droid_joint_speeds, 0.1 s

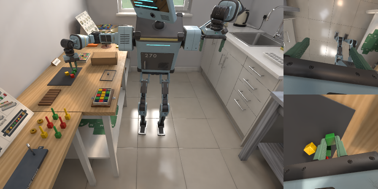R joints -46 54 82 103 -98 98 -59, 168 -683 39, -2 1 -100, -58 81 1, 24. L joints 30 129 27 121 -43 90 -140, 332 320 299, 0 0 -100, 0 -100 0, 110. Torso joints 393. Base. Camera 1331 -51 675, -80 -5 -60, -6 100 1

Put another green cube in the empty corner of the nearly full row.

[-0.03, 0.07, 0.31, 0.03, 0.10, 0.29, 0.06, 0.80, 0.00, 0.00, 0.00, 0.00, 0.00, 0.00, 0.00, 0.00, 0.000, 0.000, 0.000, 0.00]
